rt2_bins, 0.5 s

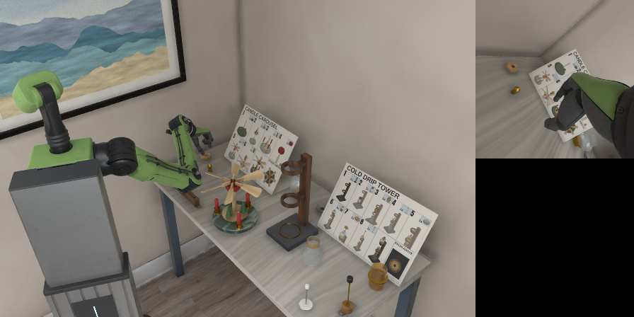R 526 -510 949, -14 -27 -95, 72 -69 9, 28, tips 15 17 125, 15 76 126, 6 44 74, -10 40 66. Base. Camera -1221 -285 2052, 81 -17 -55, -24 -97 -4

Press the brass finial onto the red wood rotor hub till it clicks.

0 157 121 94 163 83 83 182 128 128 128 128 128 128 128 128 128 128 128 128 128 128 128
